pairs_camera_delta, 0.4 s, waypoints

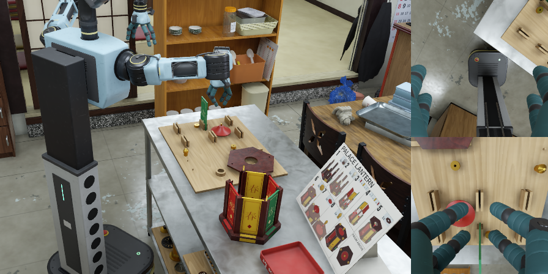R 60 -160 1988, -4 86 51, -93 15 -33, 22, tips 19 -19 131, 19 19 131, -19 18 131, -19 -19 131. L -299 -452 2052, -5 86 52, 82 33 -46, 112, tips 19 66 131, 19 -66 131, -19 -66 131, -19 66 131. Base. Camera 1126, 5 -86 -52

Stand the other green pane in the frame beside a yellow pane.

R: position x=-54 y=-66 z=+123 rotation rx=+0.5 ry=+0.0 rz=+0.1 thumb thumb_x=+0 thumb_y=+1 thumb_z=+1 index index_x=+0 index_y=+0 index_z=+0 middle middle_x=+0 middle_y=+0 middle_z=+0 ring ring_x=+0 ring_y=+0 ring_z=+0 | L: position x=+0 y=+0 z=+0 rotation rx=+0.0 ry=+0.0 rz=+0.0 | base forward=+0 left=+0 turn_left=+0.0
